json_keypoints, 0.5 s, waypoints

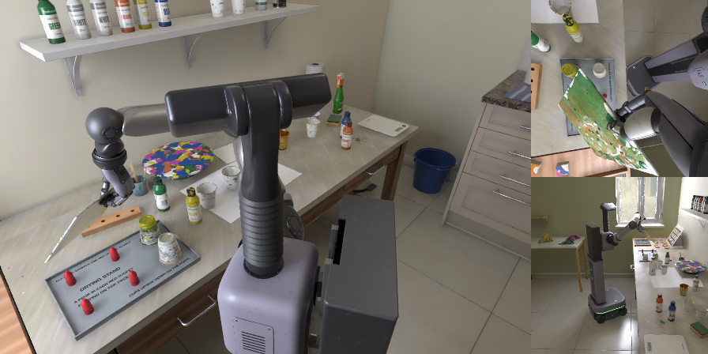R 466 -121 322, 74 7 -67, -66 -11 -74, 0, tips 13 32 104, 18 43 105, 3 43 105, -10 40 102. Base. Camera -74 379 784, 25 -80 -55, -96 -28 -2
{"arm": {"points": [378.0, -129.7, 402.2, 473.0, -120.0, 329.0, 459.8, -122.1, 314.2], "thumb": [13.3, 32.1, 104.1], "index": [17.8, 43.4, 105.5], "middle": [2.8, 42.6, 104.8], "ring": [-10.4, 40.0, 102.0]}, "base": [0.0, 0.0, 0.000]}

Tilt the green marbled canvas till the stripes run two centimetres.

{"arm": {"points": [436.3, -85.0, 389.3, 516.0, -105.8, 301.4, 500.6, -102.7, 289.0], "thumb": [14.7, 68.2, 82.0], "index": [14.8, 17.4, 89.5], "middle": [3.3, 38.0, 102.6], "ring": [-9.4, 35.2, 99.5]}, "base": [-0.2, -0.1, 0.000]}
